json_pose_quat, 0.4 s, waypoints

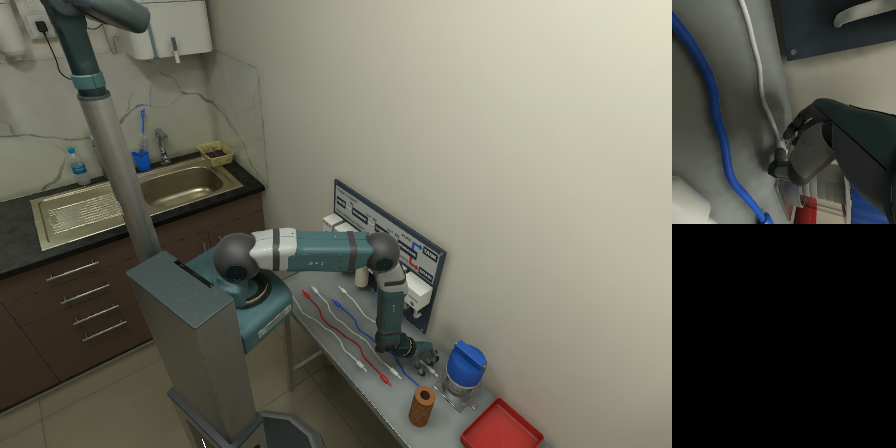R 439 -413 807, -6 -59 -81, 99 -16 5, 9, tips 17 30 106, 18 64 107, 6 43 75. Base. Camera -344 -571 1933, 65 47 -59, 60 -80 3
{"arm": {"position": [0.439, -0.413, 0.807], "rotation": [0.218, 0.731, 0.609, -0.220], "gripper": 0.009, "thumb": [0.017, 0.030, 0.106], "index": [0.018, 0.064, 0.107], "middle": [0.006, 0.043, 0.075]}, "base": [0.000, 0.000, 0.000]}

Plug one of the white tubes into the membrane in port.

{"arm": {"position": [0.439, -0.413, 0.797], "rotation": [0.219, 0.731, 0.608, -0.220], "gripper": 0.003, "thumb": [0.017, 0.032, 0.106], "index": [0.018, 0.060, 0.108]}}
